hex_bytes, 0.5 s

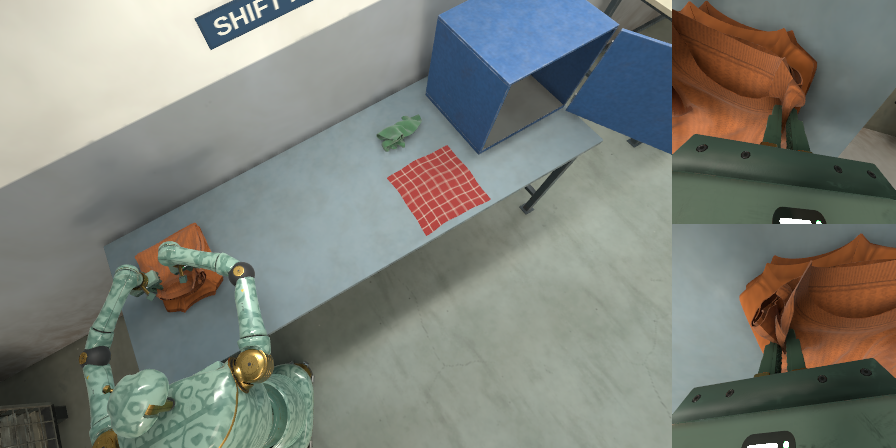R -757 1423 423, -2 100 2, -85 -1 -53, 8. L -901 1419 340, 0 100 3, -84 1 -54, 8. Base. Camera 1547, -10 92 39, 99 11 0

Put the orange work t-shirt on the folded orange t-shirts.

7E67FC9287E677D7F3F3C7DE80293F7F179B80DF2A800800800
